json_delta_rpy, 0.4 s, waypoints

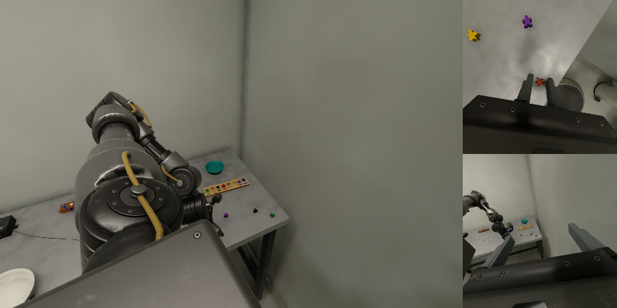R 421 -74 446, 28 94 -20, 96 -27 9, 110. L 248 452 19, 27 6 -96, 23 -97 0, 26. Camera 94 75 674, 41 69 -60, 86 -51 0

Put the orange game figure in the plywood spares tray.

{"right": {"position": {"x": 0.1, "y": 0.1, "z": 0.2}}, "left": {"position": {"x": 0.1, "y": 0.3, "z": 2.7}, "grip": 0.12}}
